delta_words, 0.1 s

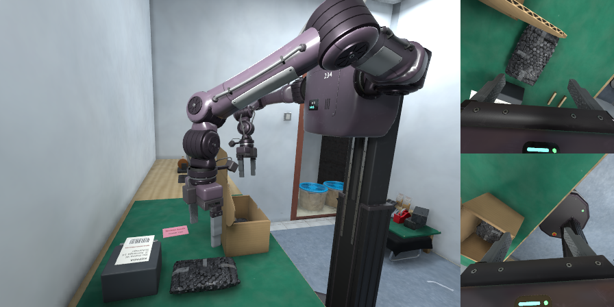R 86 258 904, 6 97 -22, 57 15 81, 92. L -57 272 462, 2 100 -1, 54 -2 -84, 110. Base. Camera 442, 0 18 98, 100 -3 0

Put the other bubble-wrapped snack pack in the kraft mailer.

R up 1 L left 6 down 27 away 13 tipaway 1 cw 9 tipright 2 B500500500
